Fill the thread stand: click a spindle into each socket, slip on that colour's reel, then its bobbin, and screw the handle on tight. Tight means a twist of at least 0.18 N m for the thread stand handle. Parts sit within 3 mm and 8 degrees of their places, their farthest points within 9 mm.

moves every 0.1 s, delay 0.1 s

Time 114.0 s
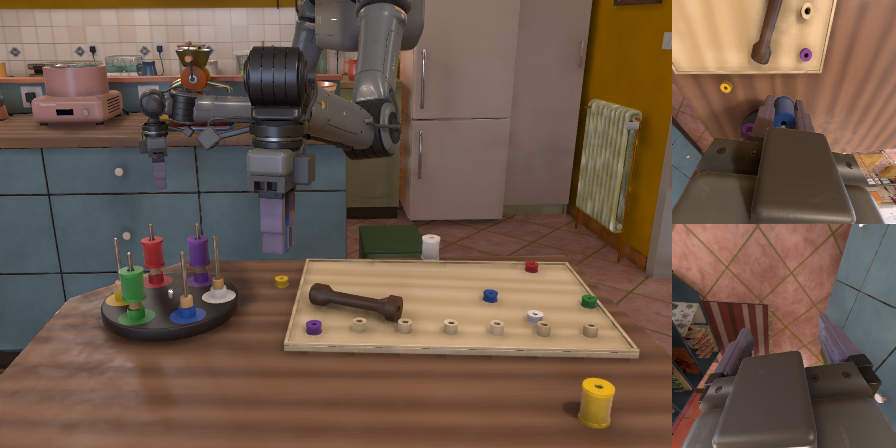C518 R381603660500600500472500596094e468556682 L476567438498600495477494403028e510540516

L452489489503500499500
L455492490503500499500
L466498492502500500500
L477504495
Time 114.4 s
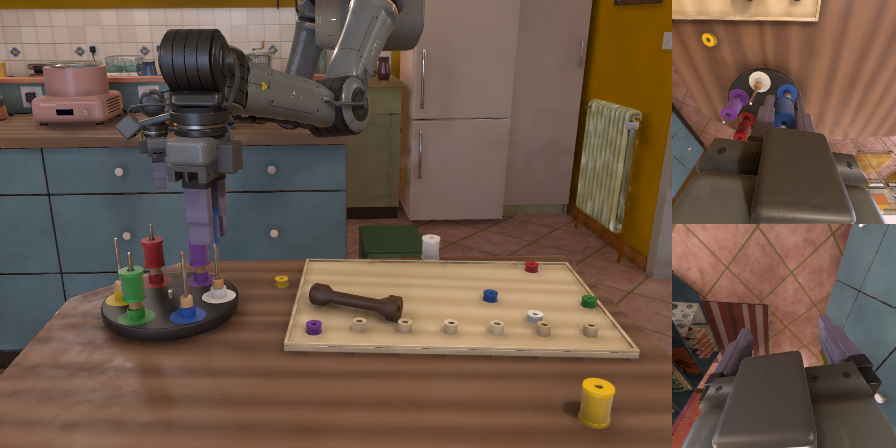C518 R381603660500600500472500596094e468556682 L455562434500600500477500403028e496528510

L489505498
hold
hold
hold
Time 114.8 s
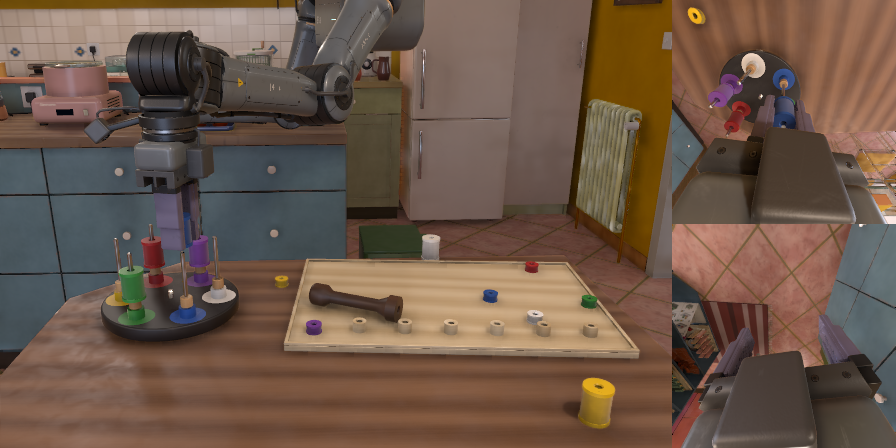C518 R381603660500600500472500596094e468556682 L451564433500600500477500403028e494527509

L500506501
L501511501500501500500
L501513501
L500515500
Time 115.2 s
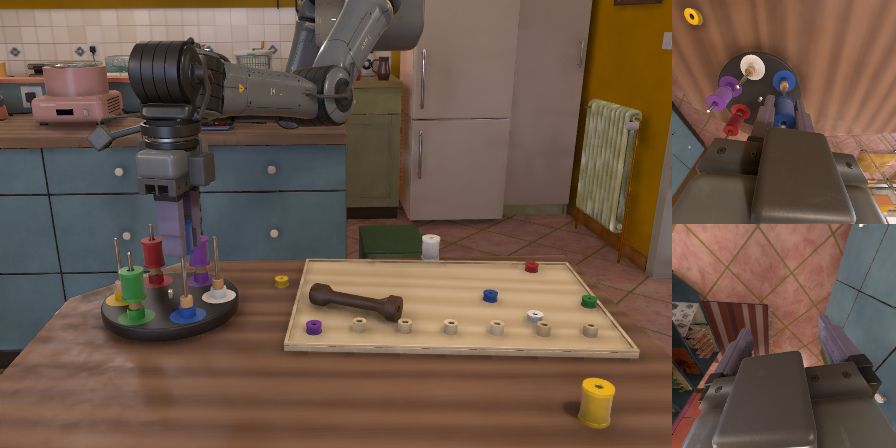C518 R381603660500600500472500596094e468556682 L451567433500600500476500403028e494527510

L500523499
L500529499
L500527500
L500521500
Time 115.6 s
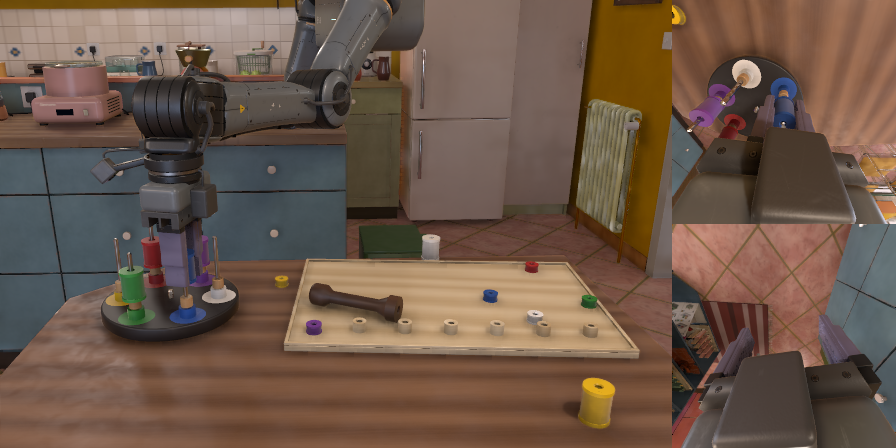C518 R381603660500600500472500596094e468556682 L451578433500600500476500403028e493529512

L500511500
L500503500
hold
hold
L500500500500500500516
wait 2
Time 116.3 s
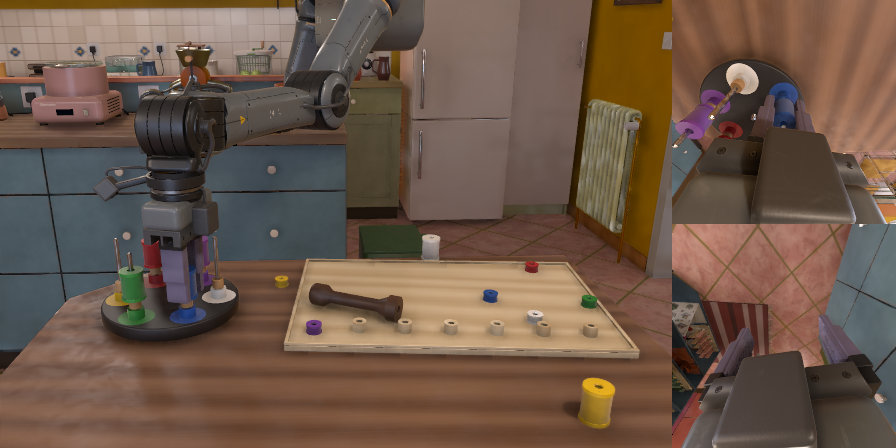C518 R381603660500600500472500596094e468556682 L451582433500600500476500403028e492529513

hold
hold
hold
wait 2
L500488500
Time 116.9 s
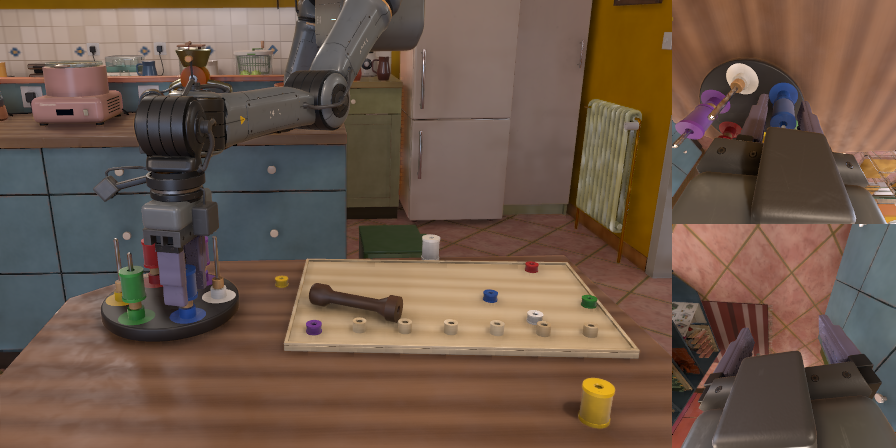C518 R381603660500600500472500596094e468556682 L451582433500600500476500403044e492529513

L500474500500500500494
L501461499
L504455502
L518467513498496500500
